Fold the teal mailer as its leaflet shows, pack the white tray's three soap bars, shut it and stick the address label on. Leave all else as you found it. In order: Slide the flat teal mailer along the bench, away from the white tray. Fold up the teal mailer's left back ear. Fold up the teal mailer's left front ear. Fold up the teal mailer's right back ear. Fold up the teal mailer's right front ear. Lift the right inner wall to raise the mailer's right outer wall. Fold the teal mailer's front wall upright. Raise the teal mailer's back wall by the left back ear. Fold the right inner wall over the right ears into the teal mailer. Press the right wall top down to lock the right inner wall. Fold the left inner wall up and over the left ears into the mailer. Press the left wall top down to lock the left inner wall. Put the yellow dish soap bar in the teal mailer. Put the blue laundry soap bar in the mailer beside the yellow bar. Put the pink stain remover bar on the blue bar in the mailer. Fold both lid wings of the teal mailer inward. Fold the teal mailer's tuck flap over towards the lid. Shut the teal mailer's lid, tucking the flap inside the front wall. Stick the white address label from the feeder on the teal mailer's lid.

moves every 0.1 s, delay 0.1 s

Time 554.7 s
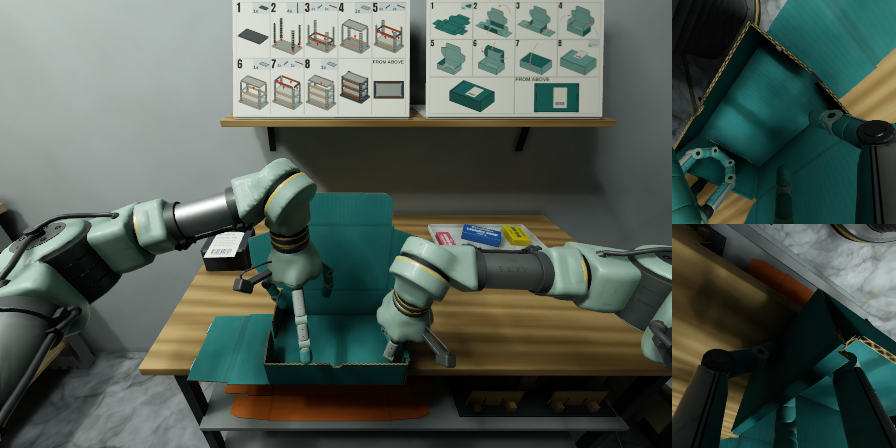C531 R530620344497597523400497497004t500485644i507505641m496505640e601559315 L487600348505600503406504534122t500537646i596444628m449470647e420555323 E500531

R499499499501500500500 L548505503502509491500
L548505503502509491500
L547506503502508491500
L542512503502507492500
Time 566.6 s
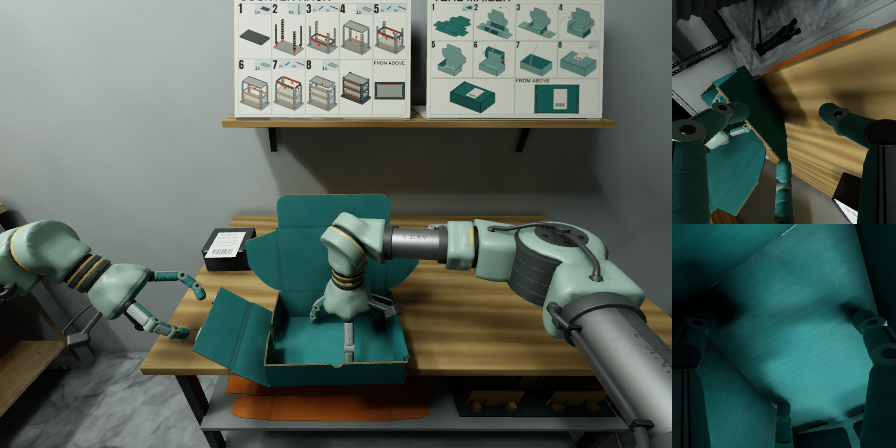C531 R507625353500600500414500448142t500420647i570540646m430540646e572557326 L431605345571571505429571500080t500548647i542476647m459476646e369580277 E500531

hold
hold
Rm502499501 L509507499
L517515499e506515503
L526514499500499501500
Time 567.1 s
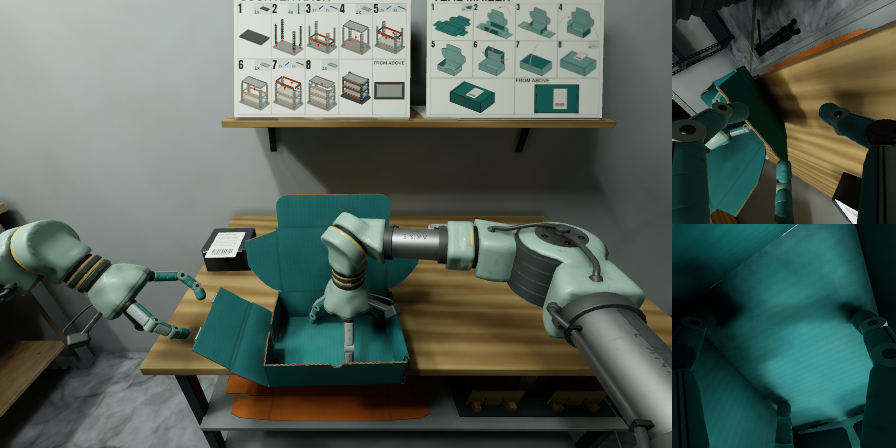C531 R507625353500600500414500448142t500420646i570540646m430540646e572557326 L431605345570571505429570500080t500548647i542476647m459476646e369580277 E500531

L530504500500499502500
Ri494496502 L532491501500499504500
Rt500504502 L532482501500500506500
L532478500500500507500
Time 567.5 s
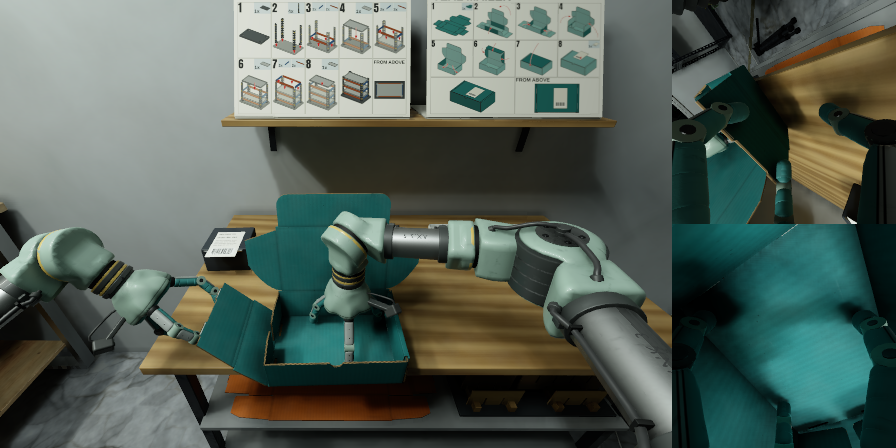C531 R507625353500600500414500448142t500420646i570540646m430540646e572557326 L440608345569572506428569499080t500548647i542476647m459476646e372583280 E500531

L533478500500500508500
Ri494496503m503499502 L534481501500500508500
L536484501500500508500
L536490501500500506500
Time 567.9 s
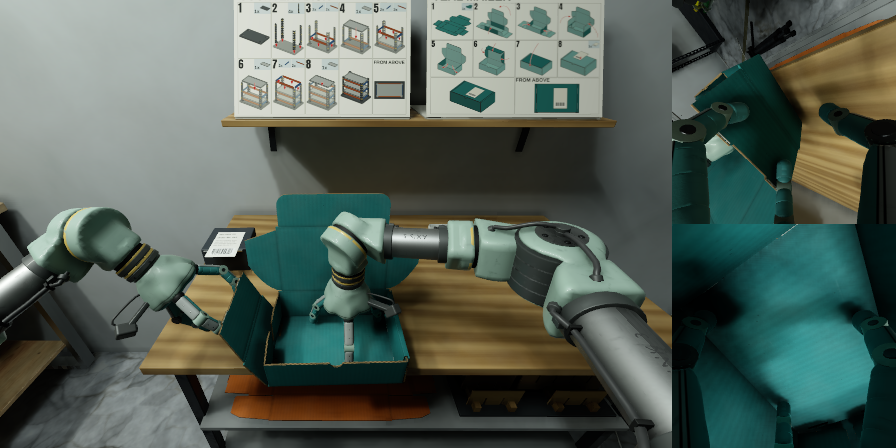C531 R507625353500600500415500448142t500420647i570540646m430540646e572557326 L451601346562578506422562499080t500548647i542477647m459476646e377581289 E500531

L537497501500500504500
Rm503499501 L536505501i499499500
L535511501500500501500
L532517501i499498500
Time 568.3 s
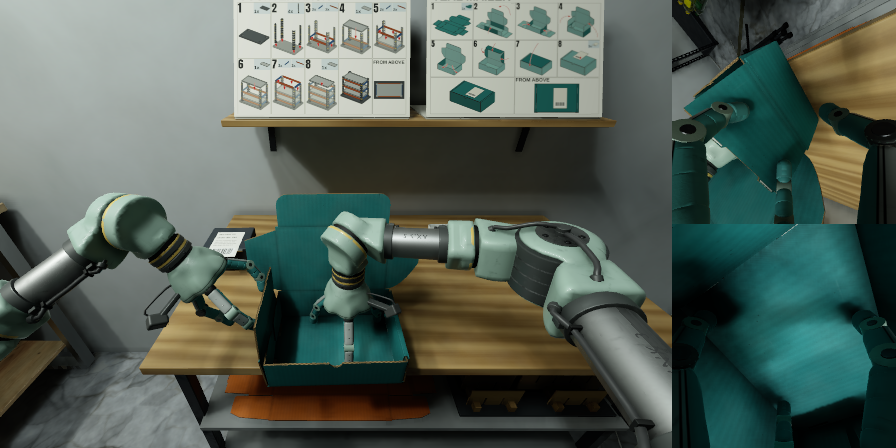C531 R507624353500600500414500448142t500420647i570540647m431540647e572557326 L462599346558582505418558499080t500548647i542477647m459476646e384580297 E500531

L531521500i500498500
L529525501
Rm503499500 L527526500500499502500
Ri493496502 L522522500500499508500
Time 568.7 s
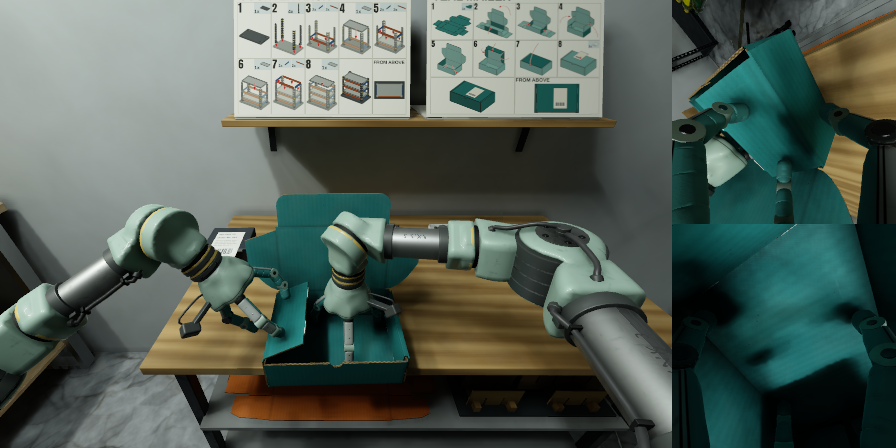C531 R507624353500600500414500448142t500420647i570540647m431540647e572557326 L473606347557582505418558499079t500548647i541477646m459476646e390584301 E500531

L517515499500499515500i501499501
L512510499500499521500
Ri493496503 L509507499499499523500
L506505499499499517500i500502500
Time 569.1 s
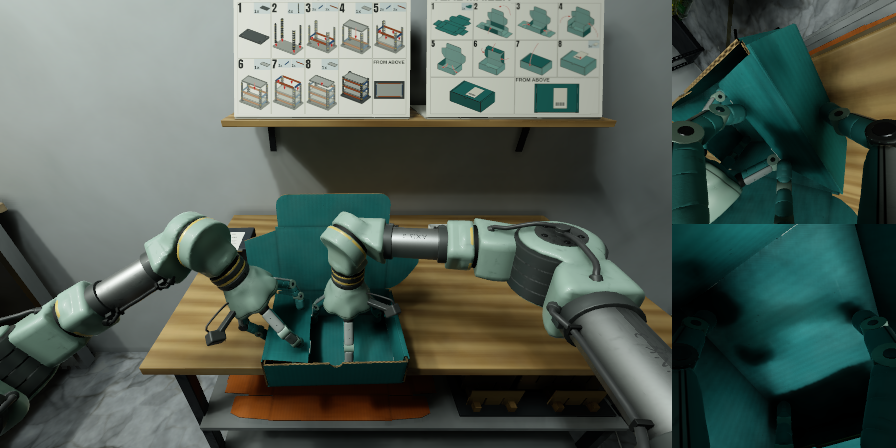C531 R507625353500600500414500448142t500420647i570540646m431540646e572557326 L478612347546589505411546498082t500549647i542473647m459476646e397583307 E500531

Li500503500
Rt500505501m503499502 Li500504500
hold
Lt500498499
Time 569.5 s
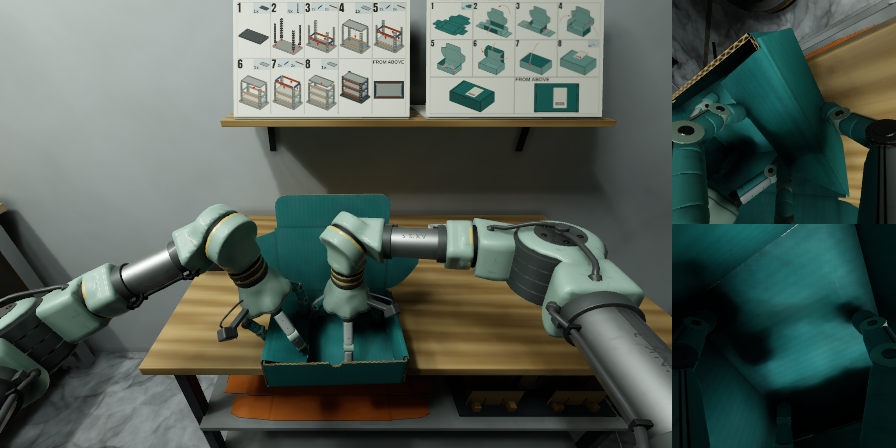C531 R507624353500600500414500448142t500420647i570540646m431540646e571557326 L479613347532594504406533497082t500549647i542474647m459476646e401578312 E500531

Ri493495503 L500501499501500501500t500499499i497504500m504502500
L498506498500500508500i490508500m510506500
Rt500504502 L496511497500500516500t500500501i490507500
L497514496500499522500t500500501i491507500m504503500
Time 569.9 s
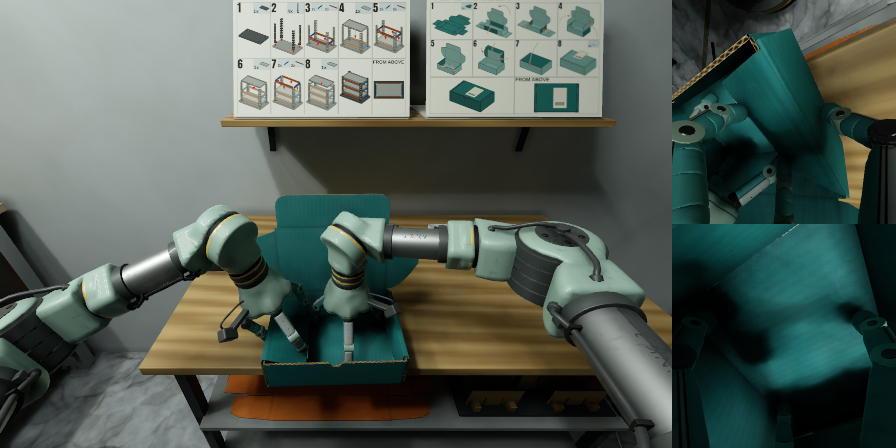C531 R507624353500600500415500448142t500420646i569541646m431540647e572557326 L479614346532595505405532497080t500549646i542474647m460477646e401577312 E500531

L499514496501499523500i496504500m504503500
L501513496502499521500t500494499i495504498m506504498
L502511496502499517500t500483497i482512494m519511494
L501507497502499511500t500472493i471518486m530518486
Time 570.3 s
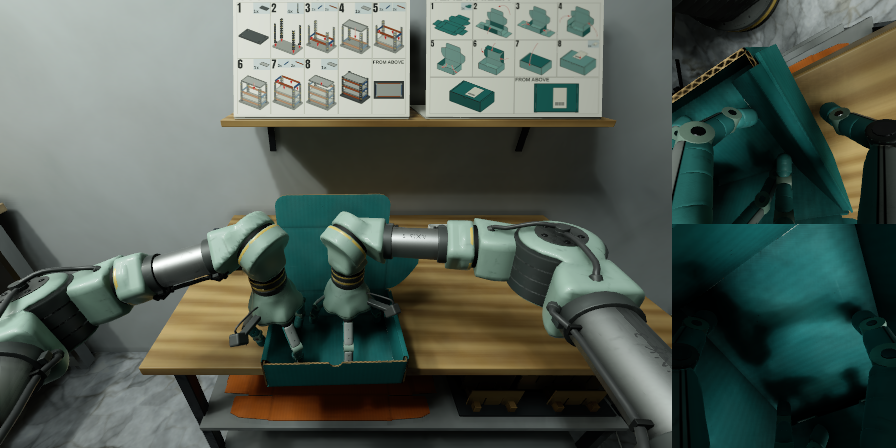C531 R507624353500600500415500448142t500420647i569540647m431540647e571557326 L477619345506600505400506496065t500548647i532480646m468482646e409571318 E500531

Lt500472491i470519484m530517484
Lt500478493i482511491m519512491
Rt500504501 L503498499500501500500t500487497i499501503m502502502
Ri492495503m503499501 Lt500492499i505498506m496499505
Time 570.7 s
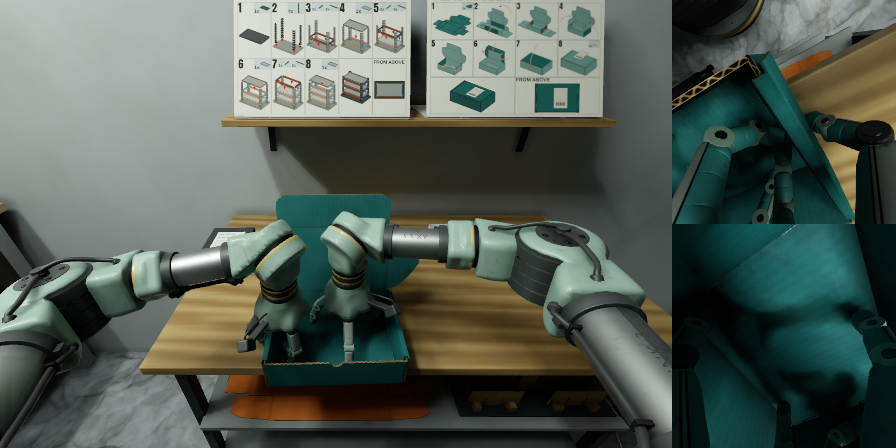C531 R507624353500600500414500448142t500420647i570540647m431540647e572557326 L477621345496600507400496495016t500532644i507495636m494495636e413568320 E500531

Lt500495499i508496506m492497506
Lt500492498i504499503m496499503
L500499498t500482494i491506494m509506494
L496499497500502499500t500476490i482511487m518512487
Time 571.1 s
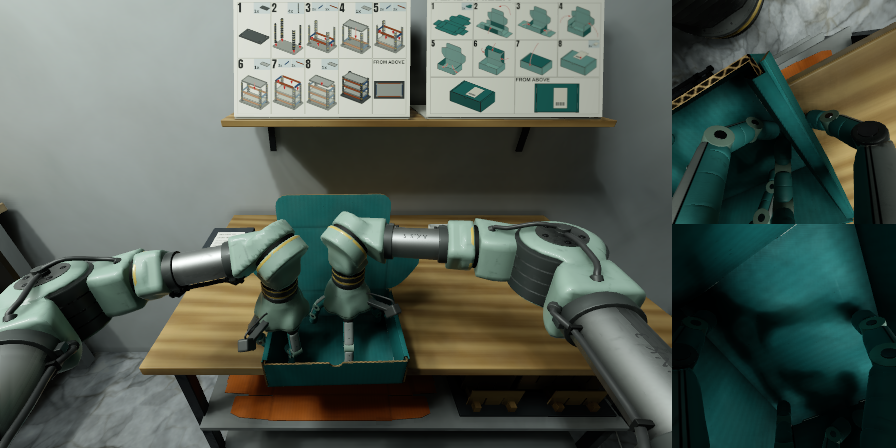C531 R507624353500600500414500448142t500420647i570540647m431540647e572557326 L477621345496600507400496495024t500533646i512492642m489493642e413568320 E500531

L494499497
L493499498t500473488i483513488m517513488
L493499498
Rm503499501 L493499498500500498500
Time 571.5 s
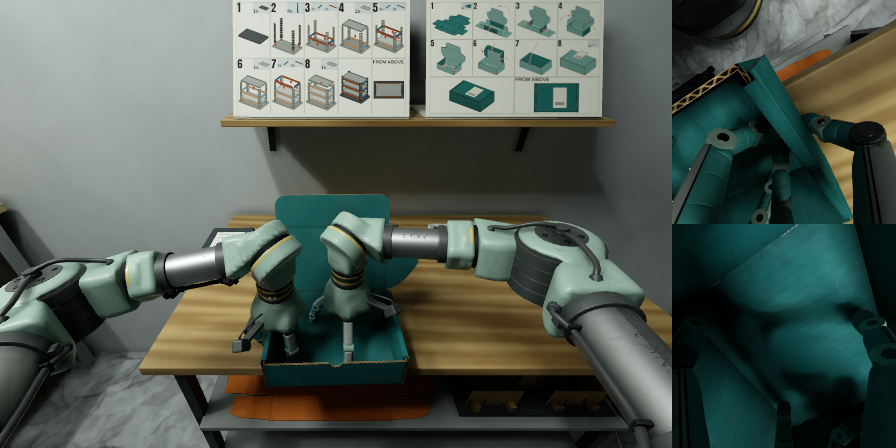C531 R507624352500600500415500448142t500420647i569540647m431540647e571557326 L475621344497600507400497497016t500528645i506492640m495492640e411568319 E500531

L494499498500500497500t500476489i483515486m518515486
L495499499500500496500
Rt500503501m503498501 L496498499500500496500i481514486m519514485
L498498499500500497500t500480490
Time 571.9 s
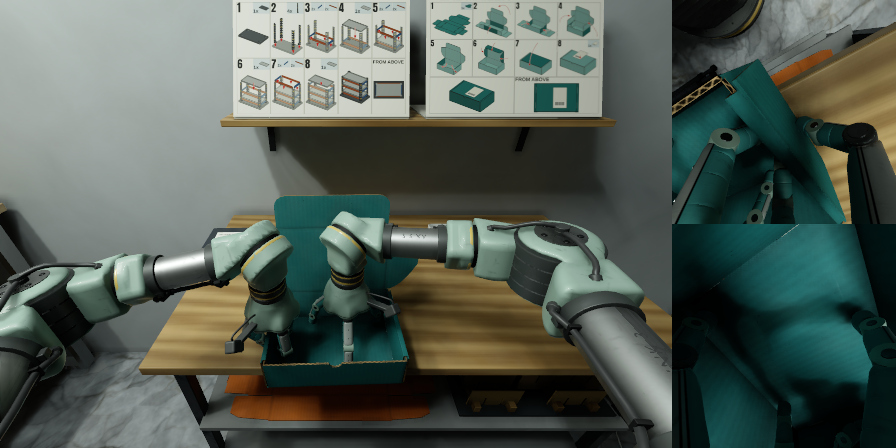C531 R507624352500600500415500448142t500421647i569540647m431541647e571556326 L474621344499600507400500497009t500521644i506495640m495495640e408569317 E500531

L499497499504500498500i480510486m520511486
Rm503498501 L500498498508500499500t500482490i480511485
L500498497512500500500t500481490m521511484
L500498497513500500500i479511484m521512483
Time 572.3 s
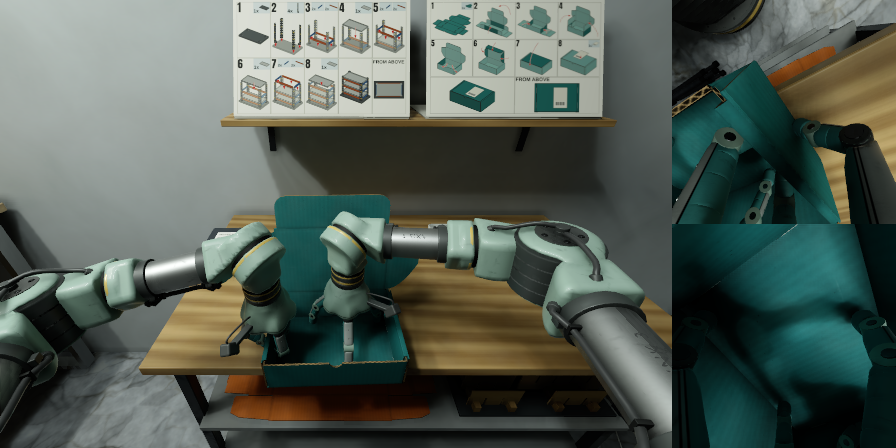C531 R507624352500600500415500448142t500420647i569540647m431540646e571557326 L473621344503599511400503497004t500518643i506498641m495498641e405571315 E500531

hold
Rm503497501 L500498498505500500500t500480490m522512483
Li479512484
Lt500480489m522512482
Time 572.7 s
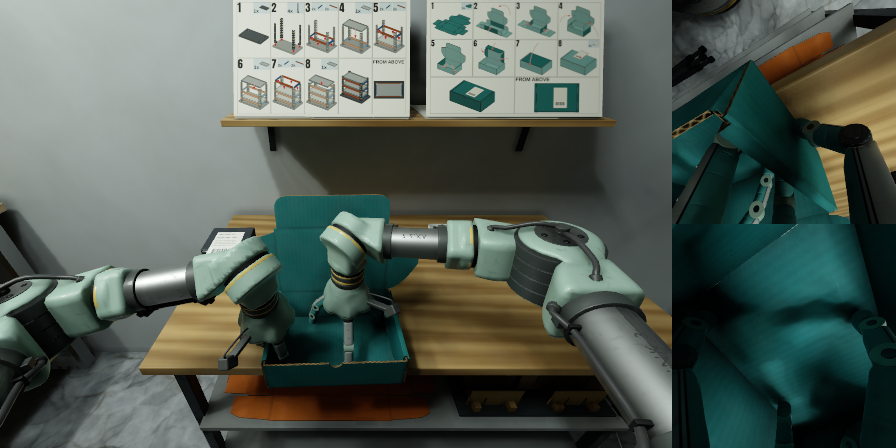C531 R507624352500600500415500448142t500420647i570540647m431540646e571557326 L473621344503597522400504498003t500517644i505497641m495498642e404571314 E500531

Rm503497502 Lt500480488i478512483m523513481
R502505499i491495502 Lt500479488
R501497502 L500498499
R501489506500499500500 L500497500
R501488511i493496503 L500497504
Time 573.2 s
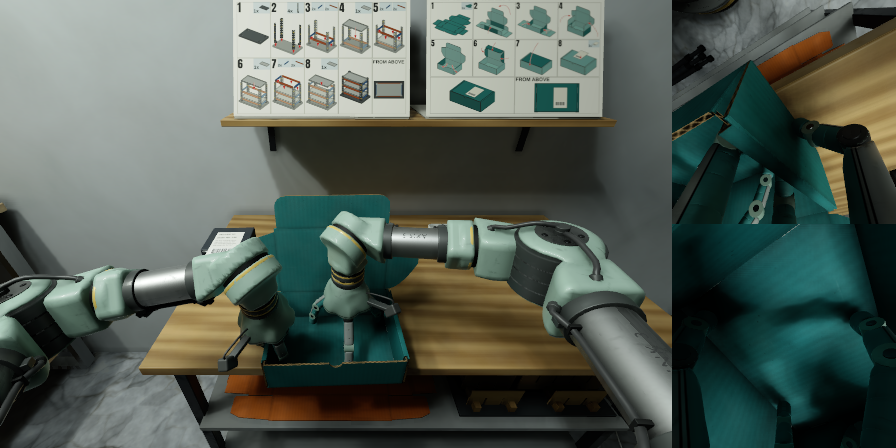C531 R507624353500600500415500448140t500421647i566538647m431540647e571556326 L473621344503597522400504498003t500517644i505497641m495497642e403571314 E500531

R500490516t500499500i500500501m500499500 L501497511
R501495527501501501500t500497499i506504498m498502499 L501498525500501500500
R501498539501502501500i507504498 L501498539500502500500
R502498548500503500500 L500498550500503500500
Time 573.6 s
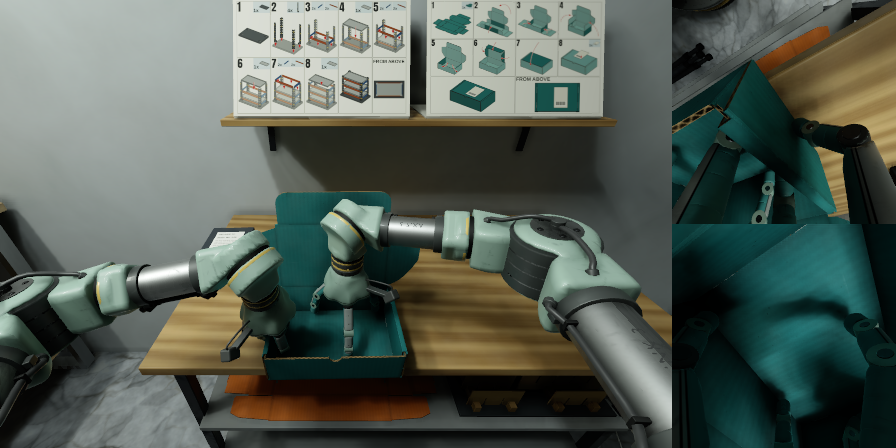C531 R507621359500600500415500447139t500421647i565538648m432539647e569554326 L473620349503597522400504498003t500517644i505497641m495498642e404571315 E500531

R501499549500503500500 L500498552501503500500
R501498538 L500499541
R501498524 L500498526
R501498510 L501498511
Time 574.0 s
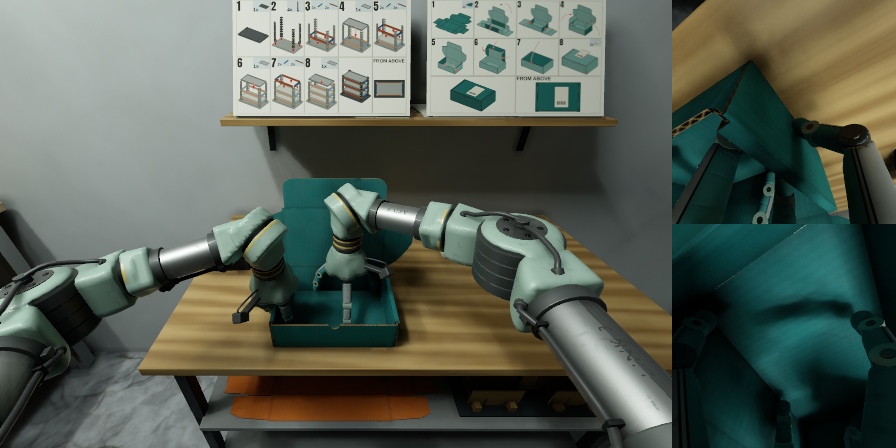C531 R507622375500600499413499450142t500420647i569540647m431540647e560554326 L473620365504598522400504501003t500517644i505497641m495498642e409569317 E500531

L501497503
hold
R501499499
hold
hold
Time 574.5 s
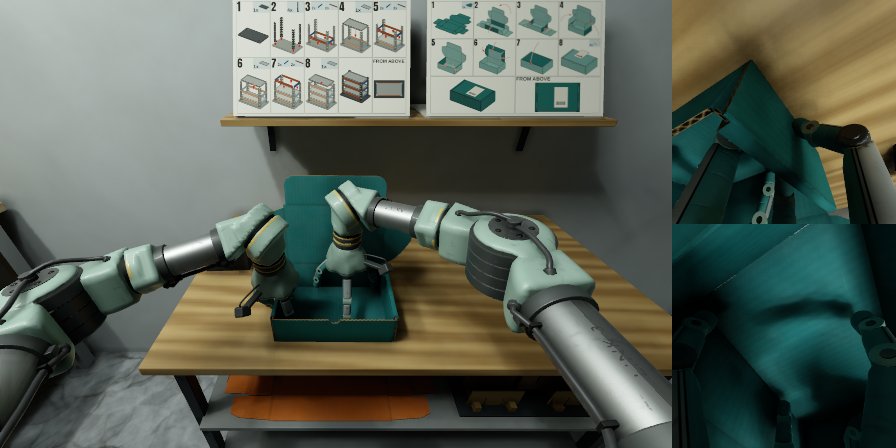C531 R507621377500600500413500450142t500420647i569540647m431540647e557555327 L473620367504597522400504501003t500517644i505497641m495498642e410569318 E500531

hold
hold
R502499498 L500498498
hold
hold
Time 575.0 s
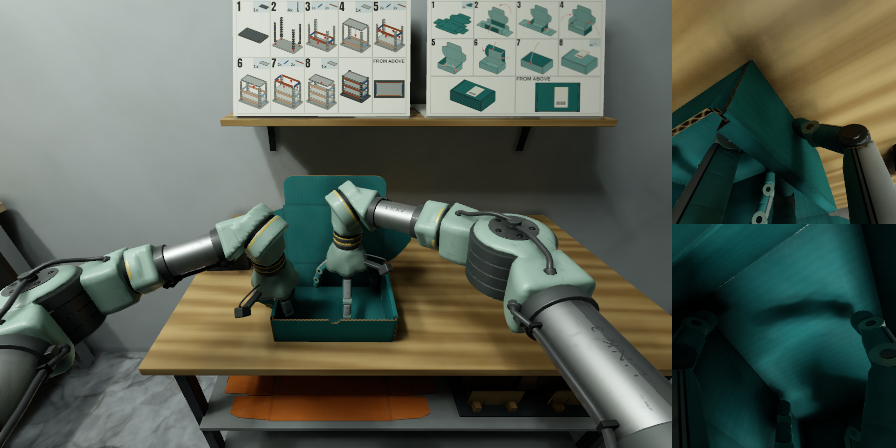C531 R508621377500600500413500450142t500420647i569540647m431540647e557555327 L473620367504597522400504501003t500517644i505497641m495498642e410569318 E500531

hold
R500488495t500505500i497498500m503498500 L501499499
R500477491t500513500i490494500m510494500 L501500499
R499467489t500512500m510494500 L501501499
R498465490t500509500i491495500m509495500 L501501498
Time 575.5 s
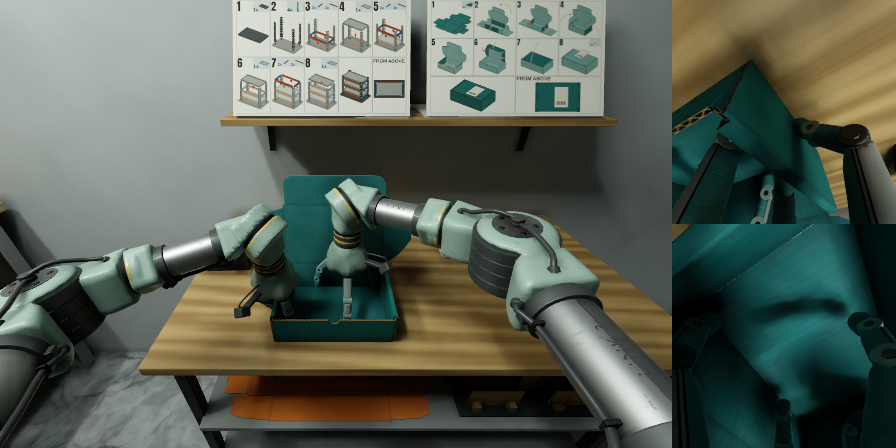C531 R508619376500600500413500450132t500426647i564537647m436537647e558553326 L473620367504597522400504501003t500517644i505497641m495498642e410569317 E500531

R494466491t500505500i492495500m508495500 L501501498
R490468492500500502500t500504500i497498500m503498500 L500501499
R483474494501500505500t500505500i497498500m503498500
R476482496501500508500t500497500i497498500m503498500
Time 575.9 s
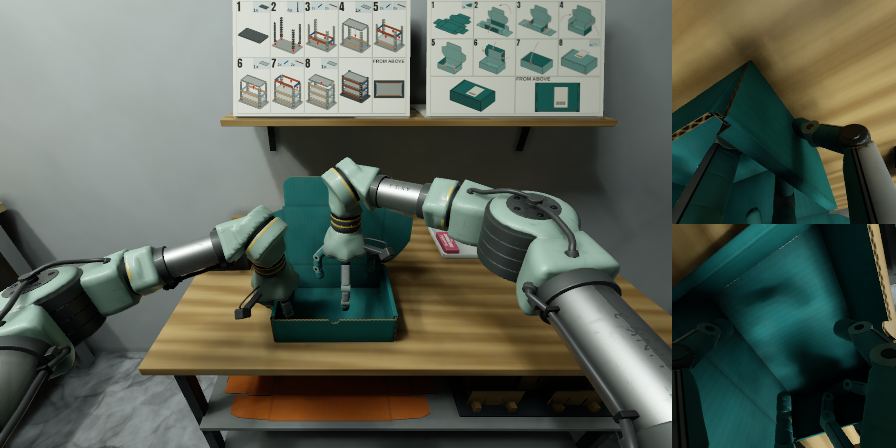C531 R506608373499600500413500450110t500437647i554531647m446531647e559546326 L473621367504597523400504501003t500517644i505497641m495498642e410570318 E500531

R471490498501500510500t500507501i484491500m517491500
R468496499501499511500t500501500i500500499m501500500
R468498499502500511500t500513499i487493499m512493499
R468501499502499511500t500499499i506504499m493504499
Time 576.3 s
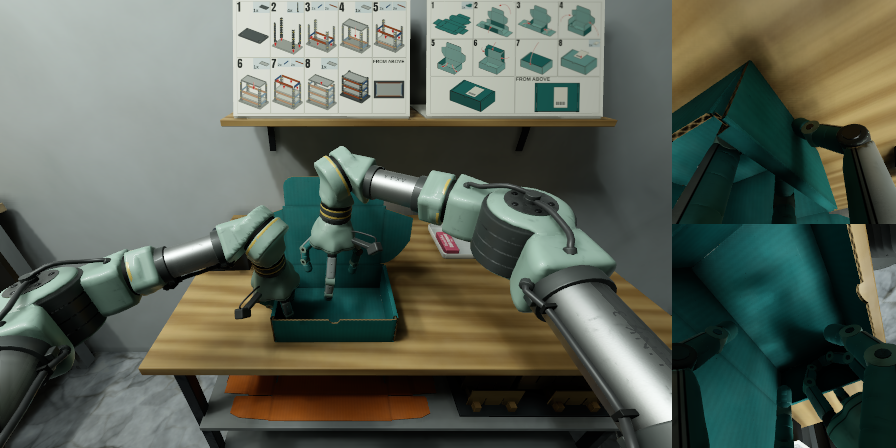C531 R496603373489599501414491450093t500441647i546526647m455526647e557545326 L473621367504597523400504501003t500517644i505497641m495497642e410570318 E500531

R473507499502500510500
R479514499501500508500
R489517499
R495515499
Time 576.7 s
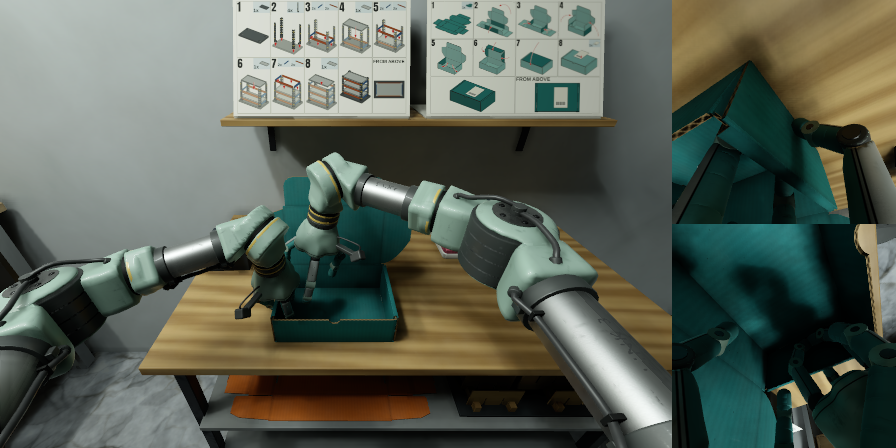C531 R487605373479598503415483449100t500441647i550529647m451529647e555550327 L473621367504597523400504501003t500517644i505497641m495497642e410570318 E500531

R499513499
R501511499
R501509498
Rm502498501 Li478513482
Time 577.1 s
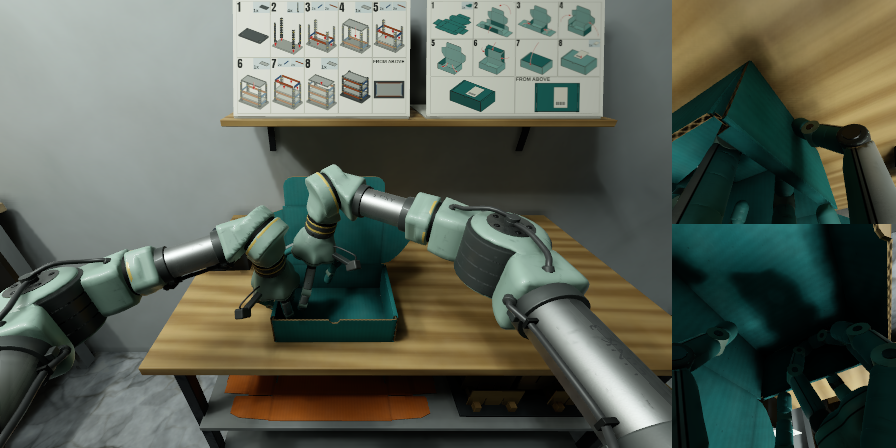C531 R484610373475597504416481449105t500440646i551530646m446532646e554554327 L473621367504597523400504501003t500517644i505497642m495497642e410570318 E500531

R501506499499500499500
R502504499m505495502
hold
Rm505494502 Lt500484492i483510488m518510487
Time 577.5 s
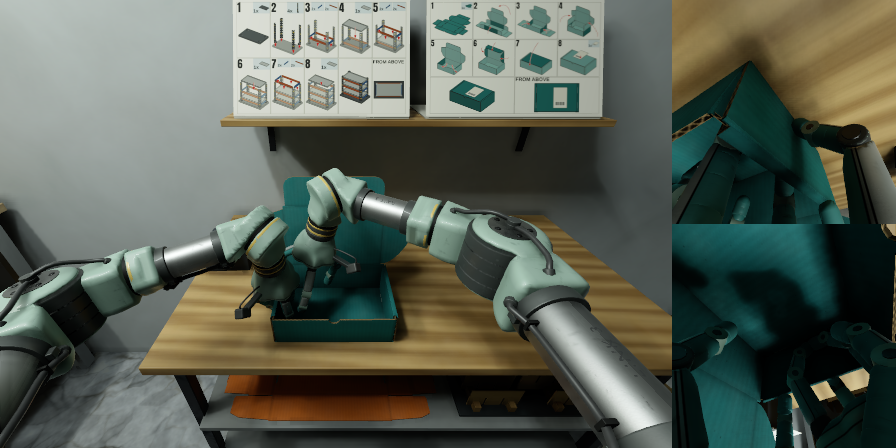C531 R484611373474596504416480449106t500440647i551530646m445533645e555555327 L472621367504597523400504501003t500517644i505497642m495497642e410570318 E500531

R502505498m506493502 Lt500494497i494504496m507504496
R502506498m507493502 Lt500501500i501500500m499500500
R502508499m507492502 Lt500502500i501499500m498499500
R502509499m508492502 Lt500503500i502499500m498499500
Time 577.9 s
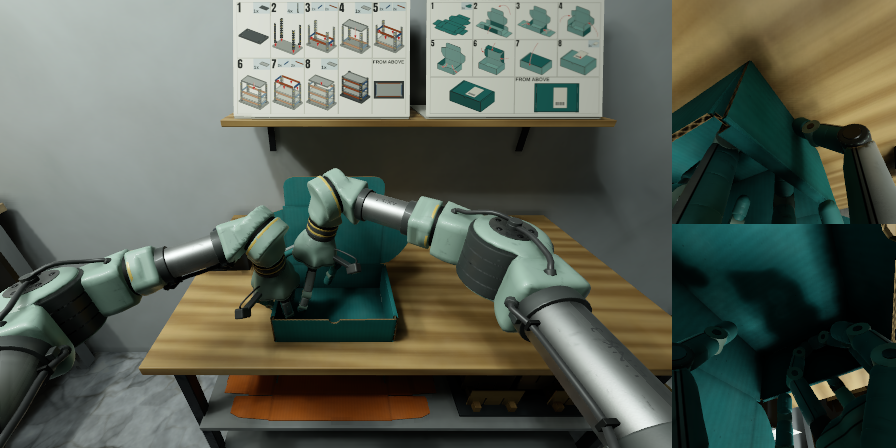C531 R484611373474596505417480449106t500440647i551530646m445533646e555555327 L473621367504597523400504501006t500518645i506496642m494497643e410570318 E500531

R502510499m508491502 L500500499t500504500i503499500m497499500
R502511498m509491502 Lt500507501i510495502m489494502
Rm509490502 Lt500504501i513493503m486492503
Rm510490502 Lt500501501i511494503
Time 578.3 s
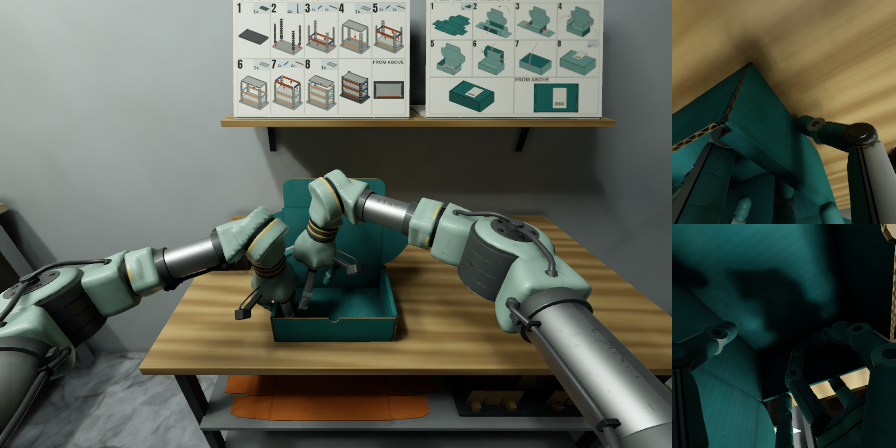C531 R484611374472596505417479448106t500440647i551530646m445533646e556556327 L472621367504597523400504501016t500524645i510494643m490494643e410570318 E500531

Rm510490502 Lt500499501m494497502
Rm511489502 Lm498499501
Li501499501
R503508498m512489502
R503496499m513489502 Lt500501500
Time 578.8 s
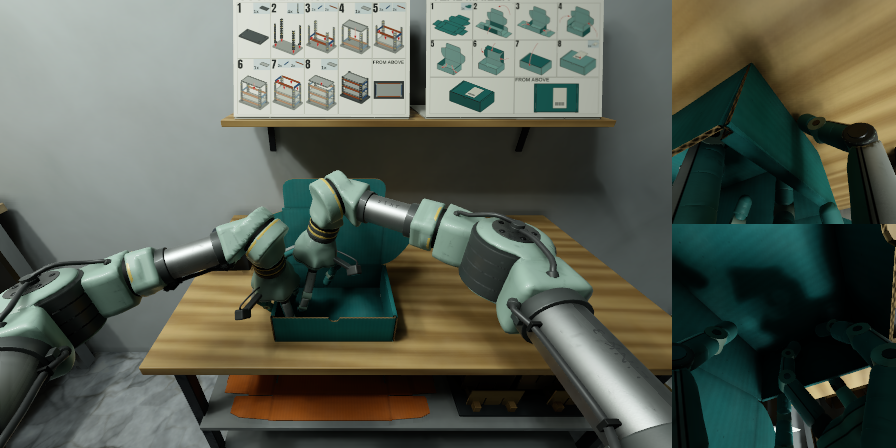C531 R484611374472596506417479448106t500440647i551530646m445532646e556556327 L472621367504597523400504501033t500524646i521488646m479488646e410570318 E500531

R505483499m514488502
R518471499 L501496498
R534464497 L501490496
R552464494m498503500 L501477494
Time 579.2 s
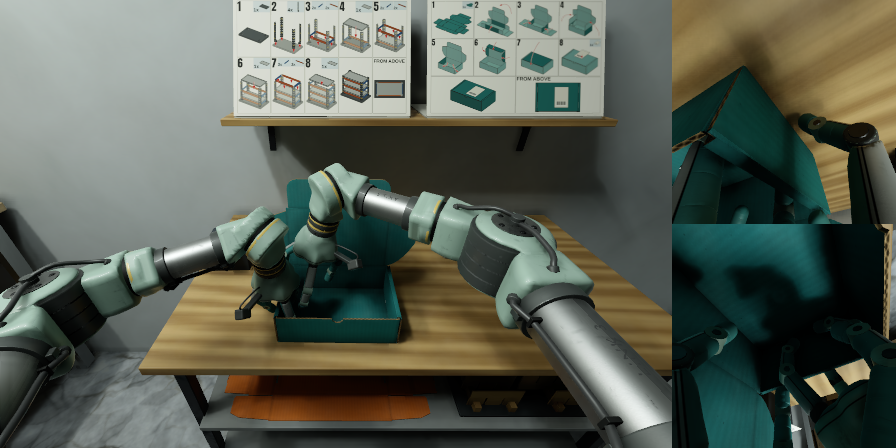C531 R486607373474597504416480449097t500440647i551530646m455523648e556552326 L473621367504597522400504501034t500525646i521487647m479487646e410570317 E500531

R561469489m492508499 L501464494
R563479479500502498500m491508499 L500450495
R562488469500504497500m494505499 L496443495500502501500
R560494462501506496500 L486446486499508502500
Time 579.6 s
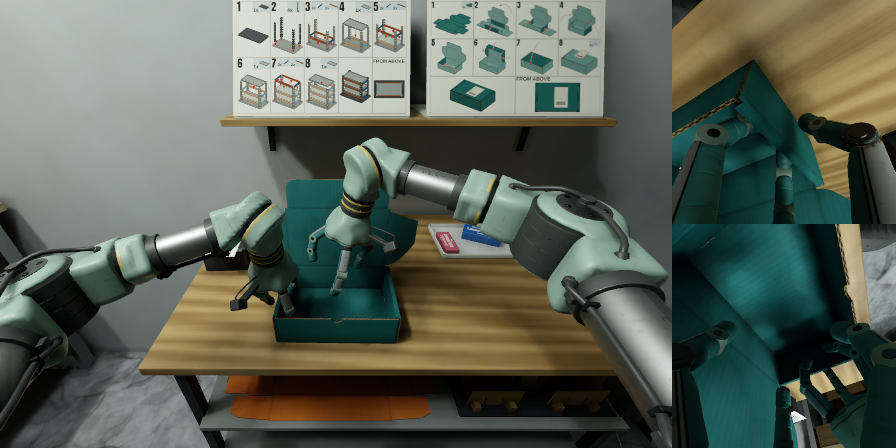C531 R504597371476597504416481450101t500440646i551530646m451527647e573545324 L472612365504597523400504501034t500525646i521487647m479488646e409564318 E500531

R560496459501506496500 L475456474499516504500
R560496459501506496500 L464471461498523506500
R559496459500506495500 L459481455498527507500
R559496459500506495500 L457487452498529508500
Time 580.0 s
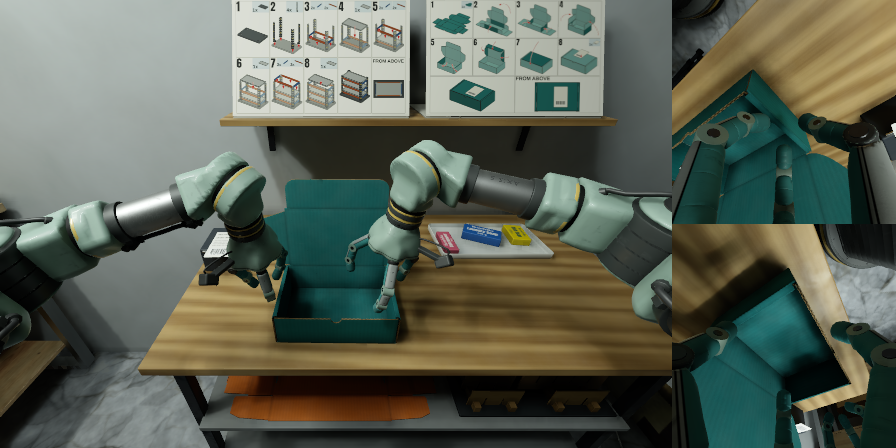C531 R524595358480598507412486455103t500440646i551530646m448529647e596544316 L465596358503598522401500516034t500525646i521487647m478488646e402552314 E500531

R559497459500507495500 L457489451498530508500
R559497460501506496500 L457490451498530508500
R559497459500507496500 L459490453498528508500
R559496459500506496500 L471493467498520505500
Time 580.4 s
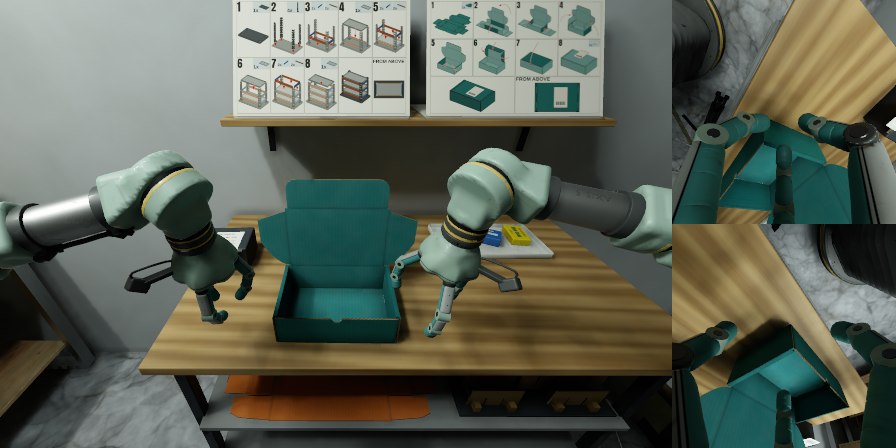C531 R545594344486599509408491462103t500440646i551530646m448529647e614543304 L451592342501598519413492549034t500525646i521487647m479488646e387547303 E500531

R559496459500507495500
R559496460501506495500 L496499495499503501500
R560497461501506495500
R560497460501506496500
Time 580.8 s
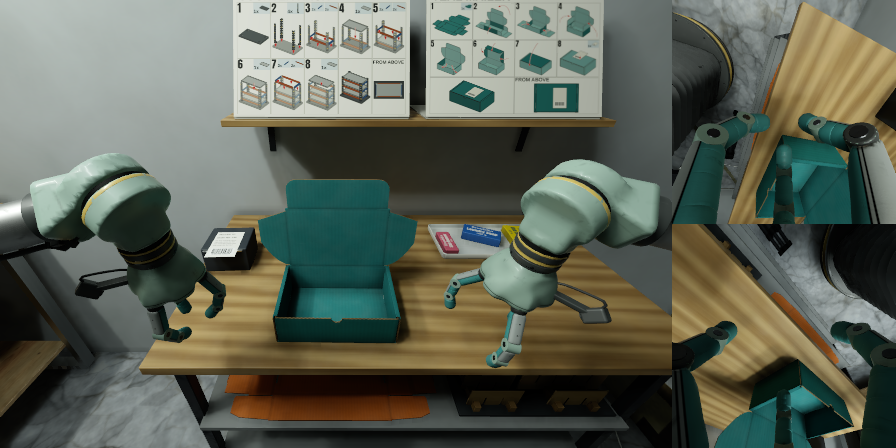C531 R565593331492599511405496470103t500440646i551530646m448529647e630543288 L443591334500598517424489564034t500525646i521487647m479488646e380545297 E500531

R559496460500506496500
R558496459500507496500
R558496460500507495500
R559497460501507495500
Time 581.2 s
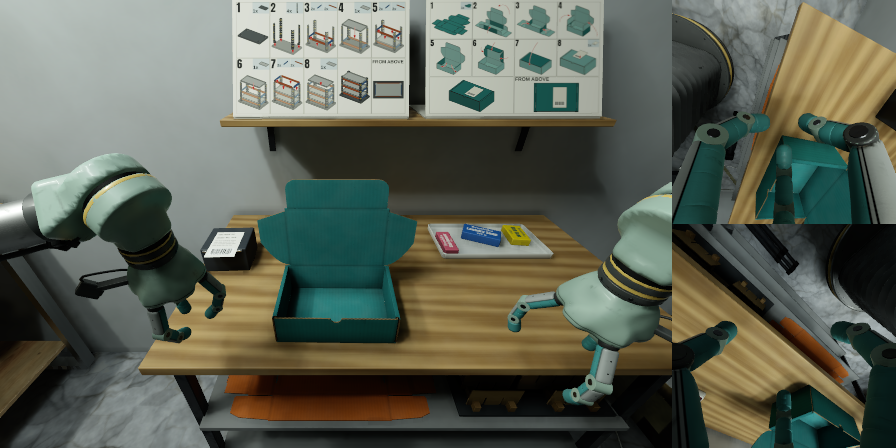C531 R586592318497599513403500477103t500440646i551530646m448529647e641546267 L443591334500598517424489563034t500525646i521487647m479488646e380545297 E500531

R559497460501506495500
R559497459501506495500
R558496459501506495500
R558496459500507495500
